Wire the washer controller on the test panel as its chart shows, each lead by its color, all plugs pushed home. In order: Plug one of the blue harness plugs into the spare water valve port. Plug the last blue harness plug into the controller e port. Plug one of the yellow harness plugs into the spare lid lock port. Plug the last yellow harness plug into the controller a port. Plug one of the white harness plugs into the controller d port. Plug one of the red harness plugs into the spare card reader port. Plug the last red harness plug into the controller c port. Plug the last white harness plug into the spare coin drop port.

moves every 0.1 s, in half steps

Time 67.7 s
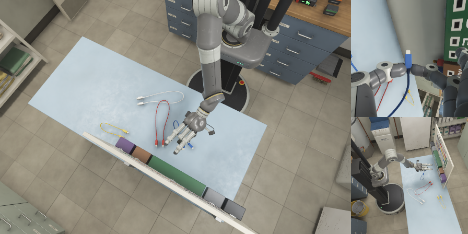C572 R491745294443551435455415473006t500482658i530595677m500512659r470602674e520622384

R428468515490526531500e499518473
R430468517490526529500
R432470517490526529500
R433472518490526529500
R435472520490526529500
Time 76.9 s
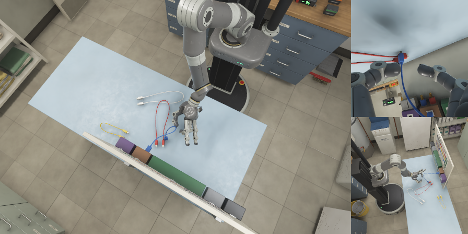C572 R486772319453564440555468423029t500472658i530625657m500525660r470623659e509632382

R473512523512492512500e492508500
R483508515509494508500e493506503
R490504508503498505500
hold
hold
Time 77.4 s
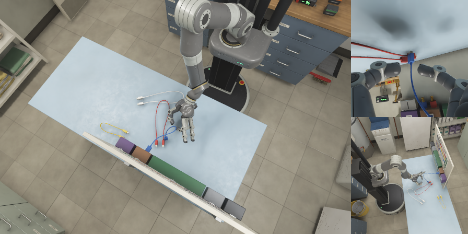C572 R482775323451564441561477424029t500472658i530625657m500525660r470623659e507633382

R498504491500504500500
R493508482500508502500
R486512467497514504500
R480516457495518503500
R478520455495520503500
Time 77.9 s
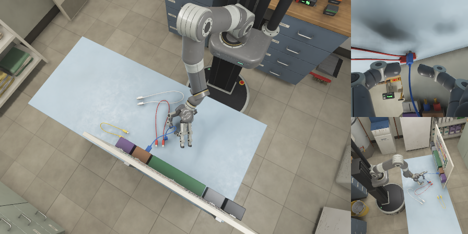C572 R479777317445562445553476419029t500472658i530625657m500525660r470623659e508638375

R475518459497518504500
R471514468498512502500e500524480
R470510478498508502500e489518494
R474504489e492510498
R483502495500500500500
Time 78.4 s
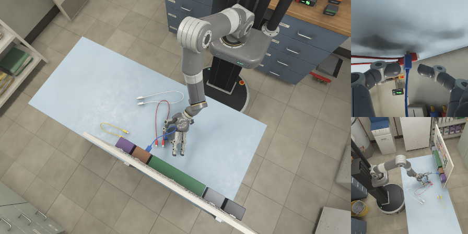C572 R471781309438560450545475414029t500472658i530625657m500525660r470623659e508644369

hold
hold
hold
hold
Rt500505500m500495500r500502498
hold
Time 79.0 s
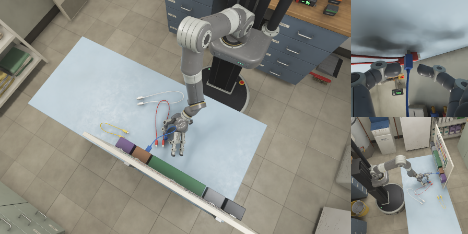C572 R470781309438560450545475414025t500474658i530625657m500523660r470623659e508644370

hold
Rt500504500m500495500
Rm500495500
Rt500503500m500495500
Rt500504500m500495500
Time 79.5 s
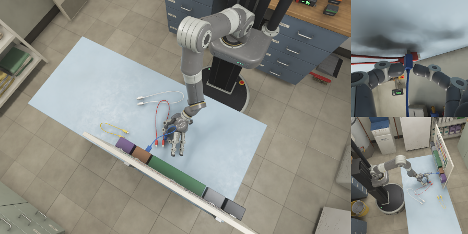C572 R470781309438560450545475414013t500479658i530625657m500516660r470622659e508644370

Rt500504500m500495500
Rt500504499m500495500
Rt500500499m500498499
Rt500502498i500496503m500495497r500500499
Rt500504497i500493506m500492495r500496503
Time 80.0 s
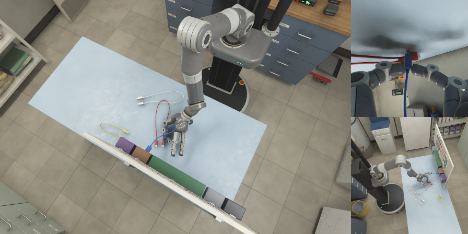C572 R470781309438560450545475414009t500481658i530622659m500513660r470620661e508644370

Rt500505496i500493506m500492495r500492506
Rt500507497i500492506m500491496r500493505
Ri500492506r500496503
Ri500492506m500492497r500499501
Ri500492505
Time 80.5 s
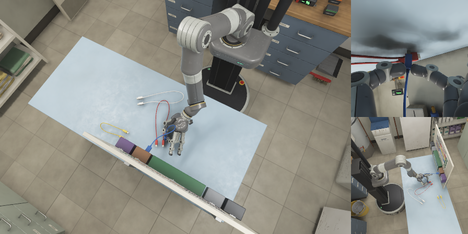C572 R470781309438560450545475414007t500482658i530611668m500512659r470608670e508644370

R500496500t500509495i500492505m500487493
R500488500t500512493i500494504m500482489
R500476498498502500500t500513493i500493504m500481489
R503466496494504499500m500481489
R507458493488506500500t500514493i500497502r500499500
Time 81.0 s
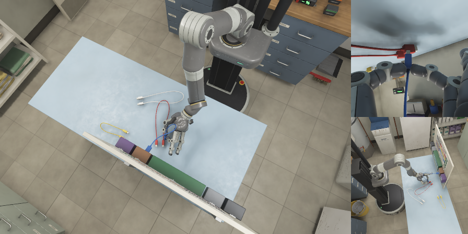C572 R470775308437559449543472414006t500482658i530601674m500511659r470609670e510640371

R510456490480510500500t500513492i500497501
R513458484474514499500i500497501e498494508
R514462482470516498500i500498500m500480488r500495503
R514464480465518500500i500497501r500493504
R516466479465518500500
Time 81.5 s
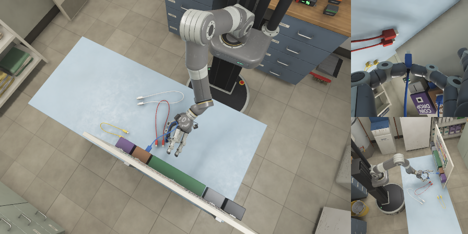C572 R474763304430545444531449420006t500483658i530597675m500512660r470603673e510638372

R518466479465518500500
R516466481465518500500i500498501r500497501
R516466479467516500500
R516466479467516500500r500497501
R516466479465518500500r500496501e506518479
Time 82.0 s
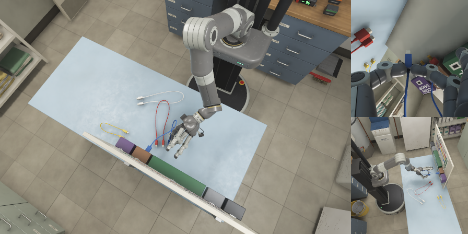C572 R478753298422529445517425436006t500483658i530595676m500512660r470598675e512641368

R519464477465518500500e506520477
R516466479467518500500e515516474
R516466479467518500500e522516472
R518466479465518500500e524514472
R517464477465518500500e526514472
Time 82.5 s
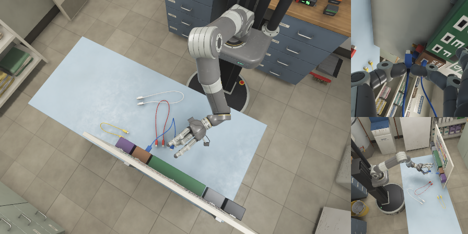C572 R483743292413513452507408462006t500483658i530595676m500512660r470595676e517645361

R517464477467518500500e528512473
R516464479467518500500
R515466476467518500500
R511468474470518498500
R506472471474514499500
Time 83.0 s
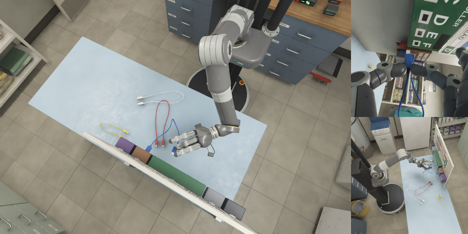C572 R486733285406502465501400491006t500483658i530595676m500512660r470595676e525647355

R498478467480510500500
R492486468488508500500e504516489
R491492474494504501500e495514495
R493496484
R495498493
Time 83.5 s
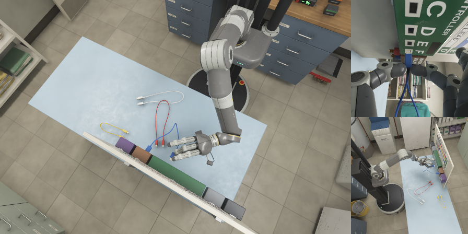C572 R484730279405499470502400499006t500483658i530595676m500512660r470595676e526651352

hold
hold
R500500502
hold
R500500500
R497500493497500504500
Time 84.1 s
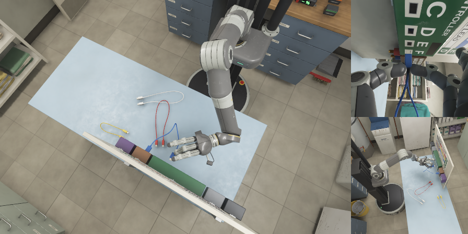C572 R484730279405498469502400499006t500483658i530595676m500512660r470595676e526651352

R492500488495498505500
R489500482495498505500
R487500481497500506500
R489500482
R491500484
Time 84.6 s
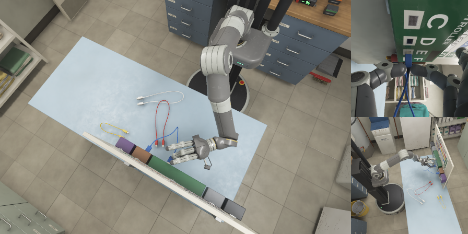C572 R481730274405493469506400502006t500483658i530595676m500512660r470595676e527655350

R490498486
R487498485
R485498485
R484498487
hold
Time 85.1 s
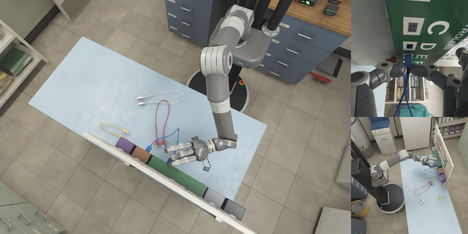C572 R480730272405494469506400502006t500482657i530595676m500512659r470595676e526656349

R490498490
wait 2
R491498492t500507497m500489495
R493498495t500501500m500499500
R494500497t500498500m500501500e492504500
R498500500t500497500m500503500
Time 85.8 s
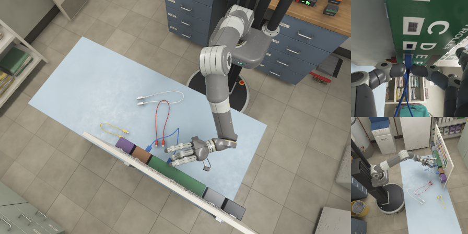C572 R480730272405494469506400502009t500481657i530595676m500513659r470595676e525656350

R500500502t500496500m500503500
R502500502t500492501i500508496m500510501r500509496
Rt500491501i500517491m500512501r500516492
Rt500495500i500517490m500509501r500521488
Rt500498500i500516489r500519488
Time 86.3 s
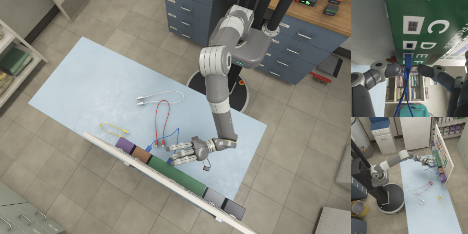C572 R480730273405493469506400502028t500473658i530610668m500525660r470612667e525656350

Ri500514489r500514489
R502500502i500511491r500509493
R507500503
R515500505i500504497r500503498
R527498507500498500500
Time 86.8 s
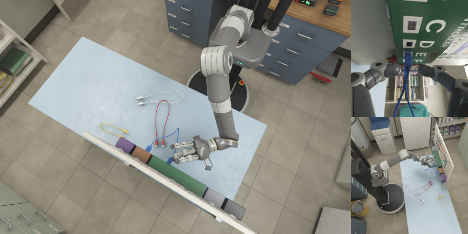C572 R483730273405493469506400502029t500473658i530624657m500525660r470624658e527655349

R533490508500494500500
R529472506500488502500
R523456498500482502500e495458528
R506438491502474502500e479444547
R493424484504468503500e473430564
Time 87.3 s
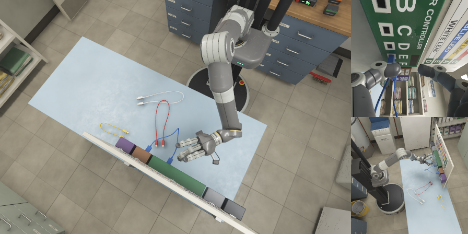C572 R489719272412492452508400503029t500473658i530624657m500525660r470624657e527645355

R489418484504464501500e476422575
R489420486504462501500
R490424490508462502500
R491430494510462502500
R490434500510462500500
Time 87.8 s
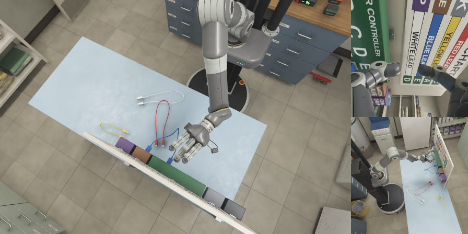C572 R487698269433495425508400499029t500473658i530624657m500525660r470624657e524625377

R486442508511462498500
R483450515515464499500
R480458521517466497500
R475468526517468495500
R470478531517470495500
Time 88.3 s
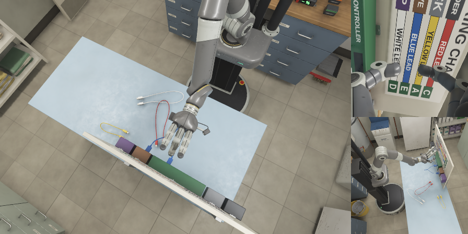C572 R482687273459508409508401488029t500473658i530624657m500525660r470624657e529610399

R467488534517474495500
R463496536518480493500e494488554
R461502535518482491500e484494550
R458506537518484491500e482498541
R456512538518486491500
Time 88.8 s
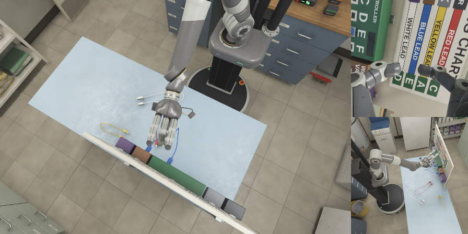C572 R473687283477525406505404473029t500473658i530624657m500525660r470624657e528607413

R456512536516488491500
R452516538516488489500
R447522541516490489500e480508510
R443528544519492487500e489508494
R440536546519494483500e484510487
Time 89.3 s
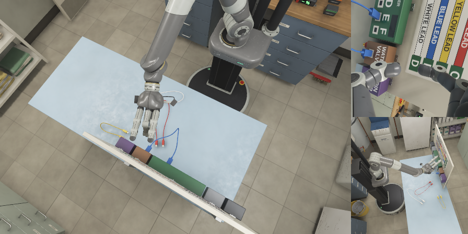C572 R459694294488542410498409458029t500473658i530624657m500525660r470624657e523609417

R431542552522496482500e470516488
R426548557523496478500
R424554555523500476500
R427556551521502476500
R430556548521504474500
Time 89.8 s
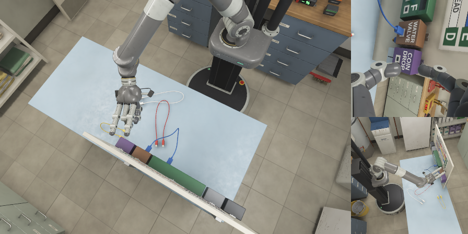C572 R439708310501560420480422441029t500473658i530624657m500525660r470624657e511616414

R430558546520506471500
R431558544518508471500
R434556538516510468500
R439554533514512468500
R442552528514512468500
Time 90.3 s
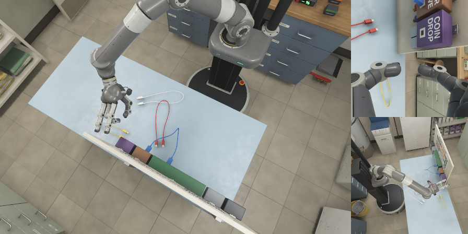C572 R421724321514570430453442433029t500473658i530624657m500525660r470624657e494632408

R443550524512512468500
R444548516510514467500
R446546514508514469500
R453540509506514471500
R460534507505512474500
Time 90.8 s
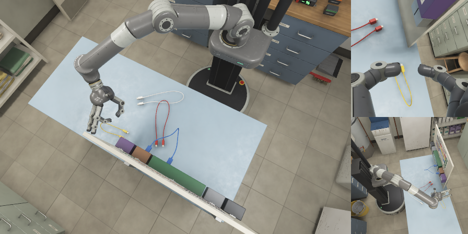C572 R407737325527570434431466436029t500473658i530624657m500525660r470624657e478657405

R471524503504510480500
R482516501502508488500
R490508500501504494500
hold
hold
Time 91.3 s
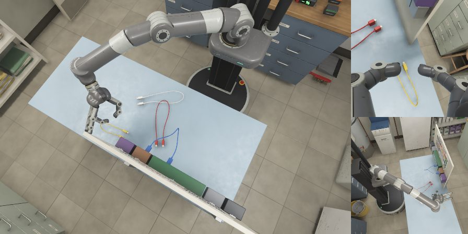C572 R403740326530568434426473438029t500473658i530624657m500525660r470624657e473671404

hold
hold
R500504500
R500512500e499514506
R500526500e499528506
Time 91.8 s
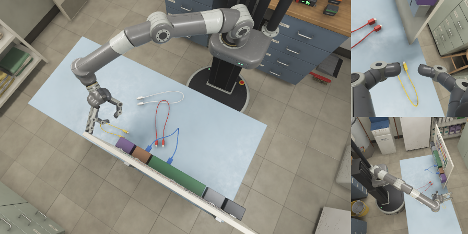C572 R404742326530568434426473438029t500473658i530624657m500525660r470624657e473672405

R500538500e499538504
R500546500e500544500
R500552500e500548500
R500548500e500546500
R500544500e500542500
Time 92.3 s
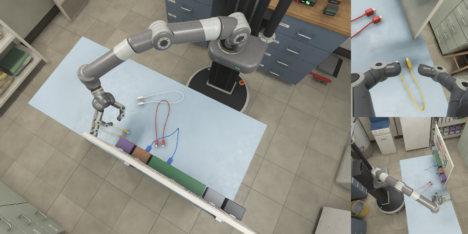C572 R403755326530568434426473438029t500473658i530624657m500525660r470624657e473685405

R500540500e500540500
R500536500e500538500
R500536500e500536500
R500534500e500534500
R500532500e500534500
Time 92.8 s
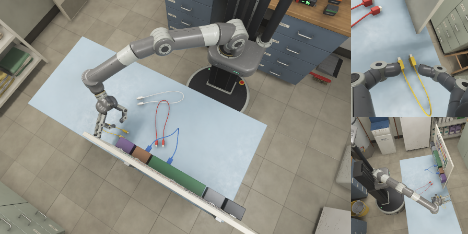C572 R403766326530568434426473438029t500473658i530624657m500525660r470624657e473695405

R500536500e500536500
R502534500e500534500
R502538500e500536500
R500536500e500538500
R500532500e500536500
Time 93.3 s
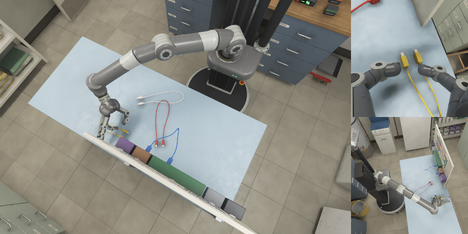C572 R403776326530568434426473438029t500473658i530624657m500525660r470624657e473705405

R500518500e502528500
R500506500
hold
hold
hold
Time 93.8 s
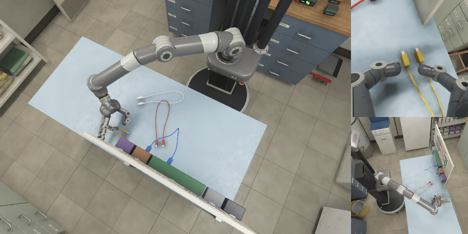C572 R403777326530568434426473438029t500473658i530624657m500525660r470624657e473709405

hold
R496512501498500498500e500520480
R495518495498496498500e504542458
R503528484500492500500e503546462
R510534481500492500500e503544476
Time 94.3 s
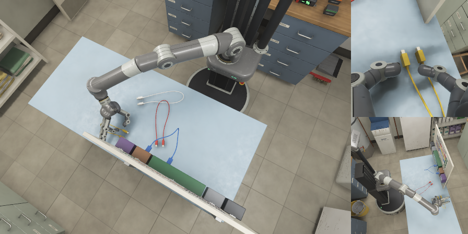C572 R403782324533568434428473436029t500473658i530624657m500525660r470624657e474715399

R508532489
R507524493
R507512497
hold
hold
R500506500t500502500m500498500
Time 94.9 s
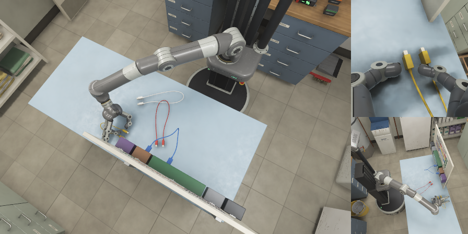C572 R405786323534568435429474435028t500474657i530624657m500525660r470624657e474718397

R498508498t500504500m500495500
R498508498
Rt500504500m500495500
Rm500495500
Rt500503500m500495500
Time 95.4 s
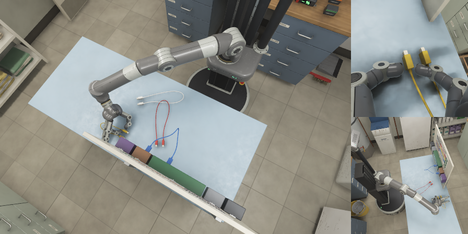C572 R405786323534568435429474435018t500477657i530624657m500519660r470624657e474719396

Rt500503500m500495500
Rt500504500m500495500
Rm500495500
Rt500504500m500495500
Rt500499500m500499499
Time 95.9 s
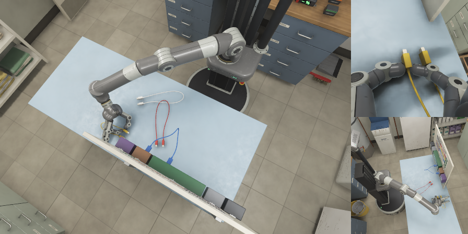C572 R405786323534568435428474435009t500480658i530624657m500513660r470624657e474719396

Rt500502499i500497502m500496498r500498501
Rt500504497i500493506m500493495r500494505
Rt500505497i500492506m500491495r500493506
Rt500506497i500492506r500492506
Ri500492506m500492497r500492506
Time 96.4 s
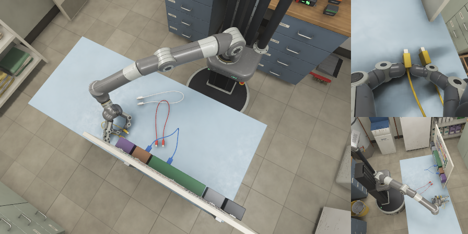C572 R405786322534568435428474435007t500481657i530616663m500511658r470618663e474719396

Ri500492505r500492506
Ri500492505r500492505
R500502500i500492505r500492505
R500494500t500507497i500492505r500492505e500488500
R500480500i500492504r500492505e500476500
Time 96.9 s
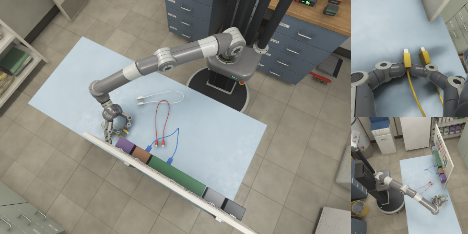C572 R405786322534568435428474435006t500481657i530605671m500511659r470606671e474718397

R500464500t500505498i500492504m500495499r500492504e500464502
R500452502t500503499i500493504m500497500r500496502e500456502
R500450502i500499501m500497499r500499500e500454500
R500456500i500502499e500458500
R500458498t500504499i500504498m500495498r500502499e500458500
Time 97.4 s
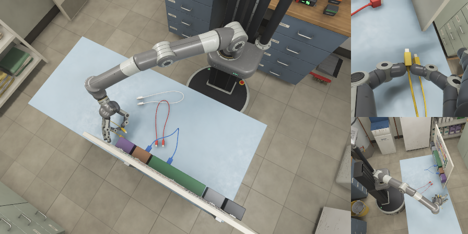C572 R405774323534568435429473435006t500482658i530598675m500511660r470599674e474707397

R500458500e500458500
R500458500i500503499r500503499e500460500
R500458500e500458500
R500458500e500456500
R500456500e500454500
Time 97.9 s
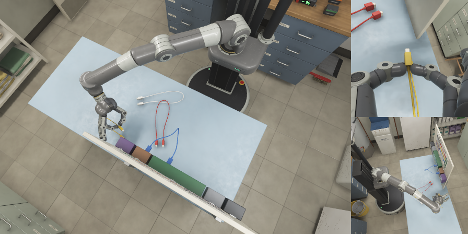C572 R405762322534568435429473435005t500483658i530602673m500511661r470603673e474695397

R500454500t500503498r500501499e500454500
R500454500e500454500
R500458500e500456500
R500466500e500462500
R500478500e500474500
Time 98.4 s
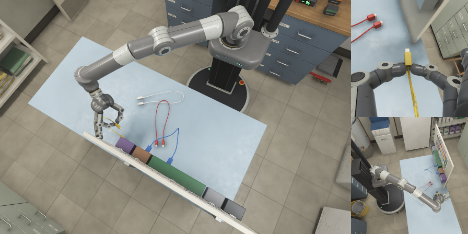C572 R405750322534568435429473435005t500483658i530602673m500511661r470603672e474683397

hold
hold
hold
hold
hold
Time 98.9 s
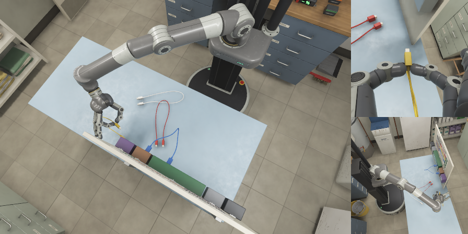C572 R405749322534568435429473435005t500483658i530602673m500511661r470603672e474682397

R502494500m500495497r500499500
R502486502500502502500
R504476503i500499500r500498501
R505470505499502504500
R505462505501502504500
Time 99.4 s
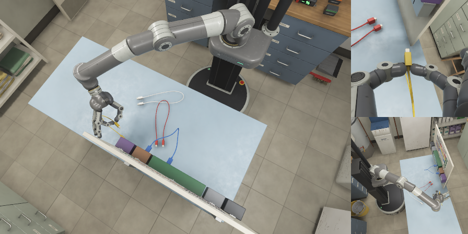C572 R405745323532568434428472437005t500483658i530601673m500511661r470602673e475674396

R505450505501504506500
R507440505499504506500i500499501r500499501
R511432508498504508500
R514428511498506510500
R522422514498508510500
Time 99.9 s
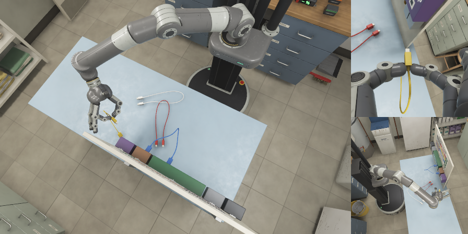C572 R407728325523569432427466440005t500483658i530601674m500511661r470601674e483653396

R531422520499510514500
R539422522499510516500t500504498m500494497r500499500
R546426525497512518500t500504497i500497501m500493496r500498501
R552436526497514518500t500505497m500492496r500497501
R561446522498514520500i500496502m500493496r500496502
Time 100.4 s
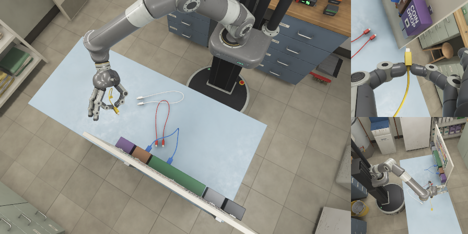C572 R418708331504569428427452451005t500483658i530598675m500511661r470599674e505624399

R568456517498514522500i500497501m500492496
R577466513495516524500t500506496m500491495r500497501
R582474509495518524500m500490494
R589484505497518526500t500507496m500489494
R592492497497518526500
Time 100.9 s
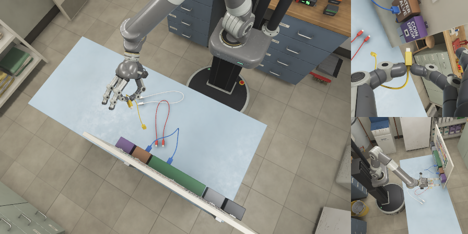C572 R439699334476563426434434465005t500483658i530595676m500511661r470595676e536604410

R581498491498516522500
R565500488499514518500
R556500486497512516500
R549500487497510514500t500506496m500490494
R539502487500508512500i500499501m500491495
